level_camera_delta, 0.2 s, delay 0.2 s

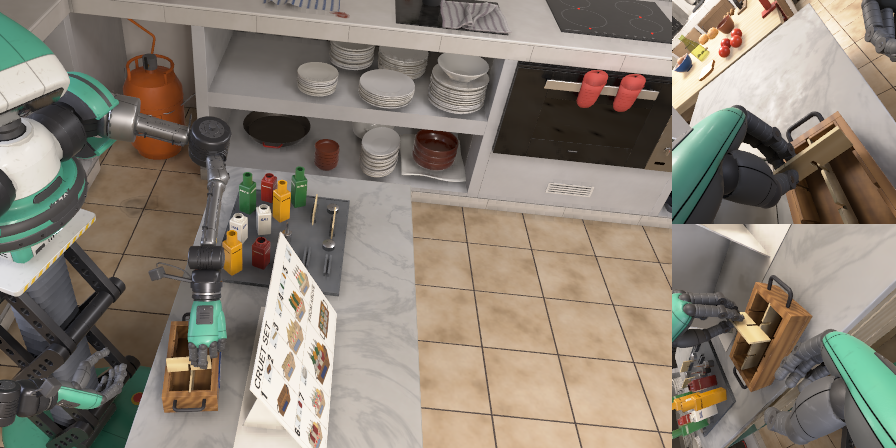R -362 1093 782, 30 7 95, 63 74 -26, 30, tips 15 24 125, 21 70 125, 4 69 125, -12 70 122, -28 72 109. L -192 1127 826, 1 100 -7, -10 7 99, 0, tips 16 -39 124, 24 -53 125, 6 -52 125, -10 -43 56, -22 -42 50. Base. Camera 1232, 6 66 75, 100 -9 0

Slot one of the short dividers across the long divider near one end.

R500500500500500500501t500500500m500500500r500500500l500499500 L501503497501506494500t502482493i498509496m499510495r500500500l500500500 B500500500
